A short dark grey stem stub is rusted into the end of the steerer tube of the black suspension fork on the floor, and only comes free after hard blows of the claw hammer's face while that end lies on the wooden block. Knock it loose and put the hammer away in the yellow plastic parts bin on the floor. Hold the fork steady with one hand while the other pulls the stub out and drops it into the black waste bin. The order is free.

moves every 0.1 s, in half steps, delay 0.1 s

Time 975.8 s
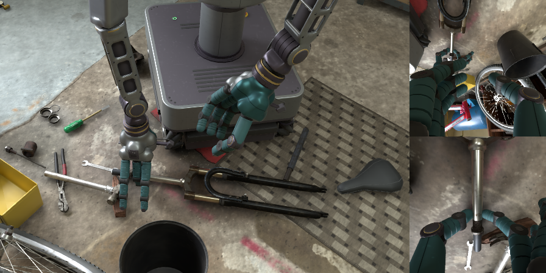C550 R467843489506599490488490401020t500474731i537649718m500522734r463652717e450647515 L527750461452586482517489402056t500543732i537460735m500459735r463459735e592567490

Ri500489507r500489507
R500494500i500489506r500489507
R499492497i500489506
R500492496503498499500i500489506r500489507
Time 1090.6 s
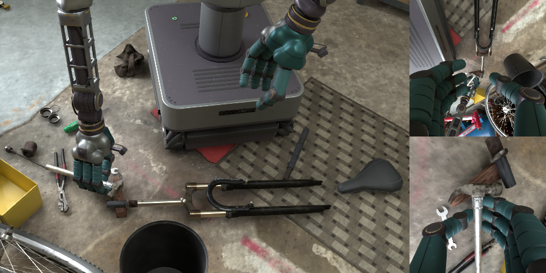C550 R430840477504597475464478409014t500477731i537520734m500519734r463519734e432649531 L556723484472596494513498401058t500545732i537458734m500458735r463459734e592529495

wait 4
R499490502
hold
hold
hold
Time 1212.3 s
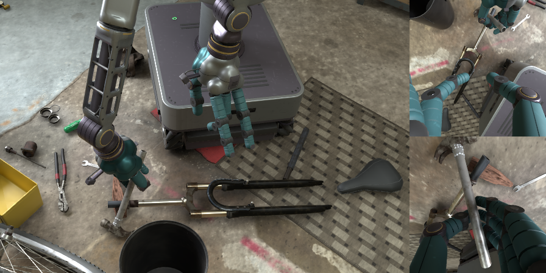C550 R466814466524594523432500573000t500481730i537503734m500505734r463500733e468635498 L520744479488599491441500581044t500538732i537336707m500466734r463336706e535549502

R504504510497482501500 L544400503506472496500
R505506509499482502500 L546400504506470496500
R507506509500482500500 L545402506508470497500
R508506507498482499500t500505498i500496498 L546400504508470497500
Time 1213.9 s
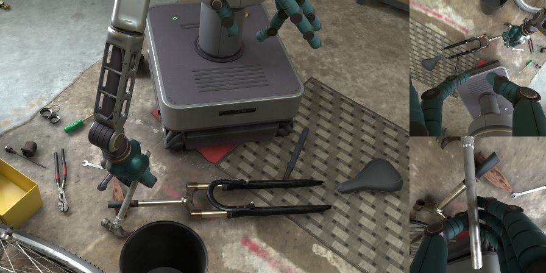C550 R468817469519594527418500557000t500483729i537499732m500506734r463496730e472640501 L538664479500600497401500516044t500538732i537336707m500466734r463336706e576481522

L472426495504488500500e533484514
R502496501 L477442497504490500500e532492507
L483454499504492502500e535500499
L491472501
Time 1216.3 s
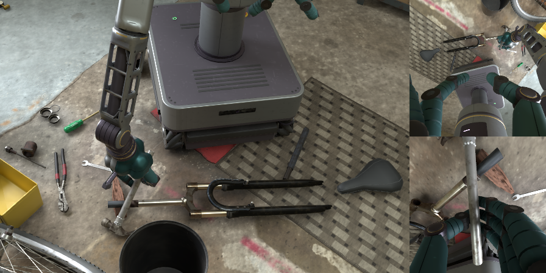C550 R469821472516596524416500555000t500482730i537502734m500506735r463500732e474639500 L532648478500600500400500506044t500538732i537336707m500466734r463336706e586475527

R506506511497500503500t500504498i500502499r500504500
R506506511495500502500t500506498i500501499m500497498r500502500
R506502507t500508497i500499499m500494497r500499499
Rt500510496i500497499m500493497r500497499
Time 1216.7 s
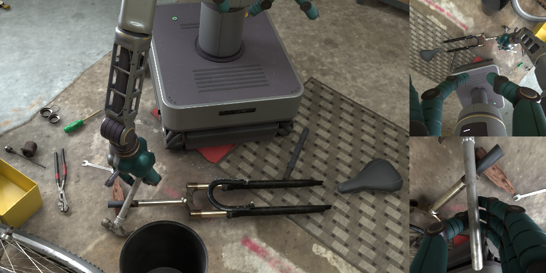C550 R470823473514597521417500555000t500483730i537503733m500507734r463503733e476638499 L532648478500600500400500506044t500538732i537336707m500466734r463336706e586475527

Rt500511495i500496498m500492496r500497498
Rt500511495m500491496r500497498
Rt500505497i500504500m500497497r500504500
Rt500489501i500519503m500514501r500519503
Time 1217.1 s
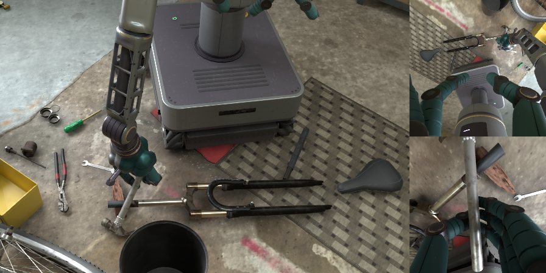C550 R470824474514597520417500555000t500486729i537500731m500508734r463500731e476637498 L532648478500600500400500506044t500538732i537336707m500466734r463336706e586475527

Rt500477503i500533504m500525502r500532504
Rt500478503i500526502m500521501r500526502
Rt500480502i500519501m500518500r500519501
Ri500512500m500511499r500513500
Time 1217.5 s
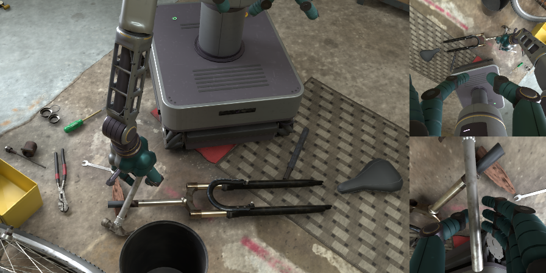C550 R470824474513597520417500555030t500469731i537526734m500528736r463526734e476637498 L532648478500600500400500506044t500538732i537336707m500466734r463336706e586475527

hold
Rt500498500
hold
hold
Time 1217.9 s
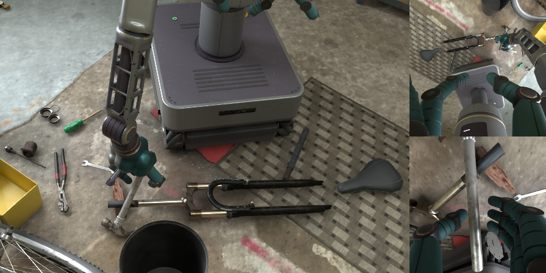C550 R470824474514597520417500555052t500459732i537538734m500539735r463539734e476637498 L532648478500600500400500506044t500538732i537336707m500466734r463336706e586475527

hold
R500486496497498503500t500496500i500504500m500504500r500504500
R497474490494496504500
R497466486492496503500i500504500
R495466485494494504500
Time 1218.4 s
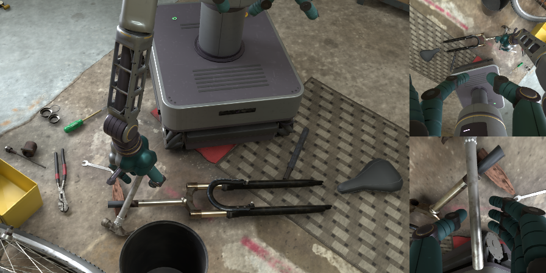C550 R470822473512598518416500554057t500456732i537541734m500541735r463542734e477634495 L532648478500600500400500506044t500538732i537336707m500466734r463336706e586475527

R497468486494494504500
R497470486496496505500
R497472490497496503500
R497476490497496503500
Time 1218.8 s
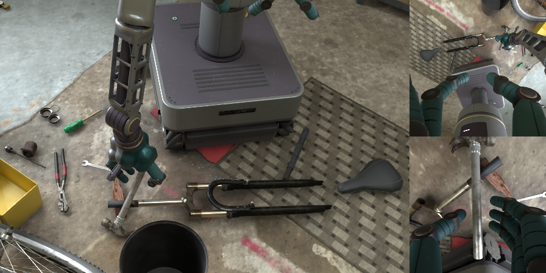C550 R469816470508599513414500551060t500455732i537543734m500543735r463543734e477624489 L532648478500600500400500506044t500538732i537336707m500466734r463336706e586475526

R497484497
hold
R500496500
hold
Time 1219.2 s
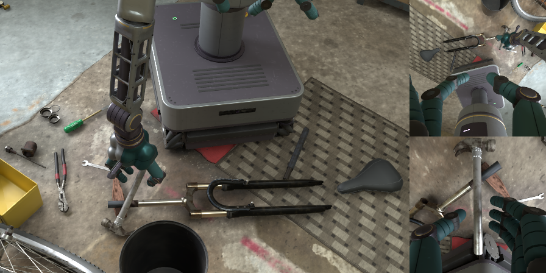C550 R469814468507599512413500550060t500455732i537543734m500543735r463543734e477621486 L532648478500600500400500506044t500538732i537336707m500466734r463336706e586475526

hold
Rt500496502i500506502m500504501r500506502
Rt500484505i500528504m500521505r500531505
Rt500453507i500569501m500540505r500574499
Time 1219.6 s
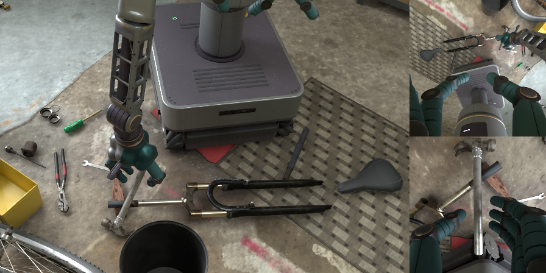C550 R469814468507599512413500550061t500454732i537544735m500543735r463544734e478621487 L532648478500600500400500506044t500538732i537336707m500466734r463336706e586475527

Rt500435500i500606476m500561500r500595483
Rt500445496i500589470m500548496r500581474
Rt500464493m500536494r500552472
Ri500521485r500525483
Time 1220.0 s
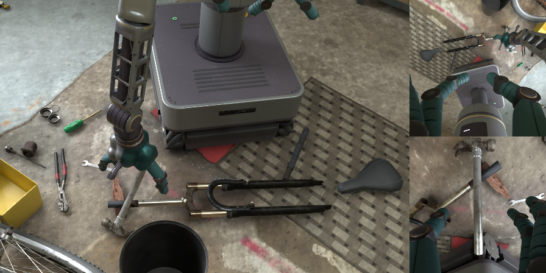C550 R469814468507599512413500550175t500398737i537644722m500601738r463638725e478621487 L532648478500600500400500506044t500538732i537336707m500466734r463336706e586475527

Rt500495498r500513490
Rt500496498
Rt500497499m500500499
Rt500510499m500494500
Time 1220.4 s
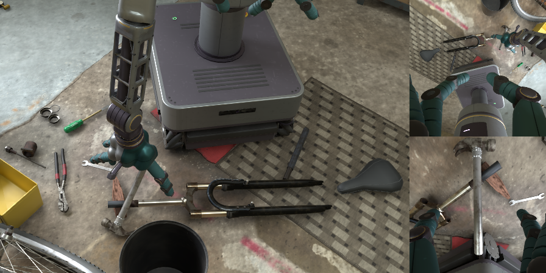C550 R469814468507599512413500550202t500384733i537664707m500617735r463664706e478621487 L532648478500600500400500506044t500538732i537336707m500466734r463336706e586475527

Rt500513500m500488500
Rm500488500
Rt500507499m500489500
Rt500505500m500489500
